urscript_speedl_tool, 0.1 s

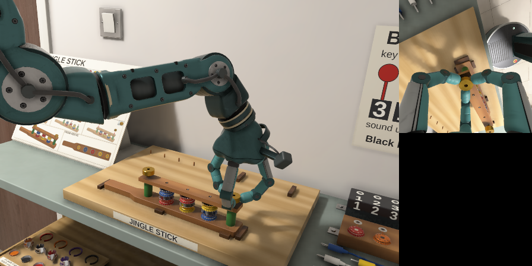R 79 326 562, -4 100 -1, -99 -4 -15, 23, tips 0 -19 137, 17 10 137, -17 10 137. Base. Camera 414, 2 33 95, 100 -5 0

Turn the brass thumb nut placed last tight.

speedl(in_tool([-0.006, -0.002, -0.002, -0.08, -0.08, 1.92]), a=5)
rq_move(222)
set_thumb([0.000, 0.016, -0.007])
set_index([0.020, 0.014, -0.008])
set_middle([-0.022, 0.015, -0.009])
set_base([0.000, 0.000, 0.00])
